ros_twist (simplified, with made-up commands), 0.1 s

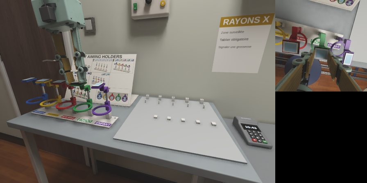R 493 -44 198, -2 -11 -99, 10 -99 11, 39. Camera 136 -400 284, 90 30 -31, 31 -95 -1

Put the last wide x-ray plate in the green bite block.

twist: {linear: {x: -0.004, y: 0.003, z: -0.012}, angular: {x: 0.21, y: -0.20, z: -0.01}}
gripper: {position: 0.030}
